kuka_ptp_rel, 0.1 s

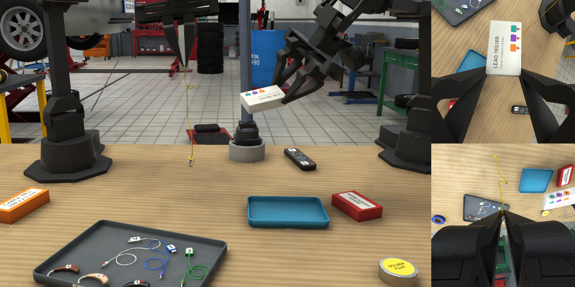R joints 54 1 76 -7 90 53, 316 -162 300, 23 11 -97, -1 99 11, 3. L joints 49 20 66 29 77 160, 330 21 240, -16 -52 -84, -88 -30 36, 43. Camera 1089 -145 374, -96 5 -29, 5 100 0

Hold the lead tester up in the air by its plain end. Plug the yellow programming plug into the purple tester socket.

R: PTP_REL {A1 1.79, A2 1.04, A3 -1.27, A4 1.63, A5 0.42, A6 -1.12}
R: GRIP(0.0)
L: PTP_REL {A1 0.00, A2 0.56, A3 -1.13, A4 -0.24, A5 0.44, A6 0.91}
L: GRIP(33.0)
